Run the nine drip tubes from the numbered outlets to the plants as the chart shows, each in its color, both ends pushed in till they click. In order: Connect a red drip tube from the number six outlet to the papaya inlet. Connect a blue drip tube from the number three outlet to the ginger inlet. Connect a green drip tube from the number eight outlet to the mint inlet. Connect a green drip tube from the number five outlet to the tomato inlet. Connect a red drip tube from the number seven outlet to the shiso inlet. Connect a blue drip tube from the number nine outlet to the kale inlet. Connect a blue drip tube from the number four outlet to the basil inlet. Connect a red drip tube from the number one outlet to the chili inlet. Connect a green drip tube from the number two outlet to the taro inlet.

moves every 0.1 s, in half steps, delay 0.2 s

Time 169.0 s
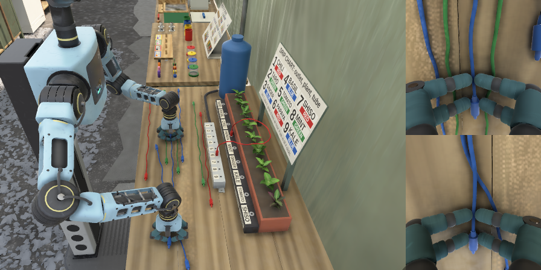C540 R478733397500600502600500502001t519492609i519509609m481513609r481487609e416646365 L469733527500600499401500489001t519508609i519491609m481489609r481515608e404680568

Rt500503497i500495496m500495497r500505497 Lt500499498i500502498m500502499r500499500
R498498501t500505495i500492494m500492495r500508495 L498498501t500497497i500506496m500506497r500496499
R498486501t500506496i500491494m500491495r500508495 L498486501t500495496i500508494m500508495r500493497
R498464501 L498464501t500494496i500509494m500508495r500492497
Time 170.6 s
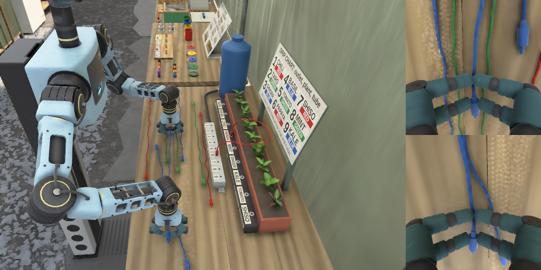C540 R479724397502600504600498501000t519493609i519509609m481511608r481488608e416638362 L469724527501600499401500489000t519506609i519493609m481490608r481513608e404680568

R514426525536516478500 L507432497497492486500
R521416533542518476500 L511424496496490484500
R531410542548520475500 L518418496495488481500
R540406545553522476500 L521416494494486479500
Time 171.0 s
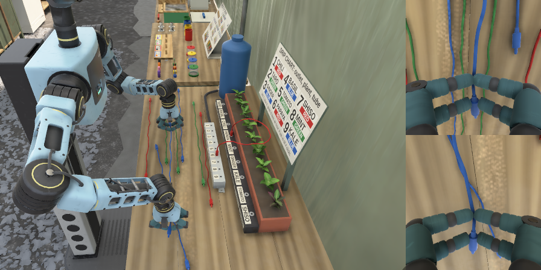C540 R481714400513597520599488492000t519493609i519508609m481511608r481488608e419617359 L470714527507600497401507485000t519506609i519493609m481490608r481513608e404680569

R551404549557524476500 L525416493493486475500
R560404556561522479500 L531416491491486471500
R570404572568520481500 L538416488487486466500
R582406587573518485500 L544416487486486463500
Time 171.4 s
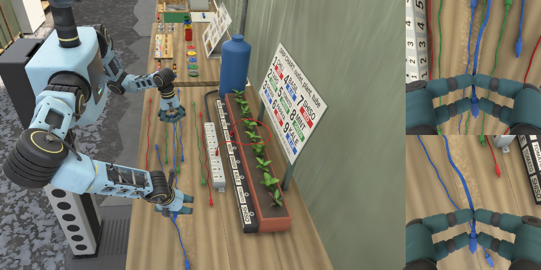C540 R488700408528586543595481476000t519493609i519508609m481511608r481488608e418604360 L474701525520598494404518477000t519506609i519493609m481490608r481513608e406680568

R591410600579516489500 L553418487481486456500
R597416611581514495500 L557424487475488452500
R602426617582514501500 L561432486469494446500
R604436621577516505500 L561440486462498439500
